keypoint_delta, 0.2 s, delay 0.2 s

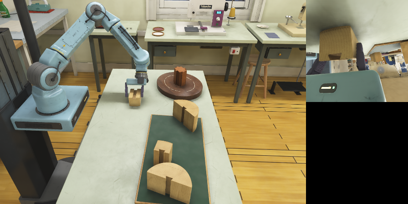R -63 670 1042, -2 84 -54, 100 0 -4, 72. Base. Camera 1558, 0 57 82, 100 0 0

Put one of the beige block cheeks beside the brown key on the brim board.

R504486470501523546501523546
